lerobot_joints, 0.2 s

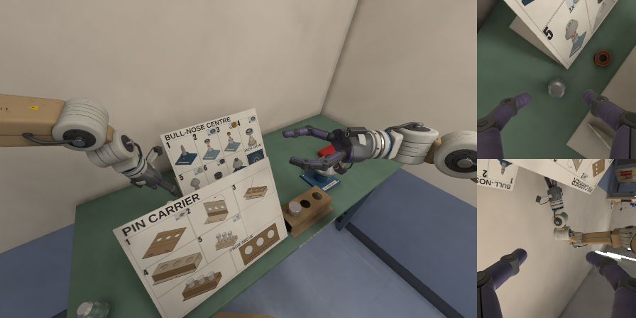R joints 73 57 -73 105 -17 42 -15, 402 -98 386, -1 100 -5, -100 -1 -1, 74, tips 0 -46 146, 0 45 146. L joints 113 40 -124 109 -55 -4 -130, 448 267 158, 29 -9 -95, -29 -96 0, 64, tips 0 40 146, 0 -40 146. Torso joints 583. Base. Head 3 41. Camera 102 4 610, 75 4 -66, 5 -100 0
{"right_j1.pos": 73.4, "right_j2.pos": 56.7, "right_j3.pos": -72.8, "right_j4.pos": 105.0, "right_j5.pos": -16.7, "right_j6.pos": 42.0, "right_j7.pos": -14.8, "right_grip.pos": 59, "right_thumb_x.pos": 0.0, "right_thumb_y.pos": -45.5, "right_thumb_z.pos": 145.8, "right_index_x.pos": 0.0, "right_index_y.pos": 45.3, "right_index_z.pos": 146.3, "left_j1.pos": 113.0, "left_j2.pos": 39.7, "left_j3.pos": -123.8, "left_j4.pos": 109.5, "left_j5.pos": -54.9, "left_j6.pos": -3.7, "left_j7.pos": -129.6, "left_grip.pos": 51, "left_thumb_x.pos": 0.0, "left_thumb_y.pos": 40.4, "left_thumb_z.pos": 145.6, "left_index_x.pos": 0.0, "left_index_y.pos": -40.0, "left_index_z.pos": 146.0, "t1.pos": 582.7, "forward.pos": 0.0, "left.pos": 0.0, "turn_left.pos": 0.0, "pan.pos": 2.8, "tilt.pos": 41.2}

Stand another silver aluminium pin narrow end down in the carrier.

{"right_j1.pos": 70.9, "right_j2.pos": 56.5, "right_j3.pos": -71.4, "right_j4.pos": 105.9, "right_j5.pos": -13.7, "right_j6.pos": 41.4, "right_j7.pos": -13.3, "right_grip.pos": 59, "right_thumb_x.pos": 0.0, "right_thumb_y.pos": -45.4, "right_thumb_z.pos": 145.8, "right_index_x.pos": 0.0, "right_index_y.pos": 45.7, "right_index_z.pos": 146.3, "left_j1.pos": 113.0, "left_j2.pos": 39.7, "left_j3.pos": -123.8, "left_j4.pos": 109.5, "left_j5.pos": -54.9, "left_j6.pos": -3.7, "left_j7.pos": -129.6, "left_grip.pos": 51, "left_thumb_x.pos": 0.0, "left_thumb_y.pos": 40.5, "left_thumb_z.pos": 145.6, "left_index_x.pos": 0.0, "left_index_y.pos": -40.3, "left_index_z.pos": 146.1, "t1.pos": 582.7, "forward.pos": 0.3, "left.pos": 0.0, "turn_left.pos": 0.0, "pan.pos": 2.9, "tilt.pos": 41.2}
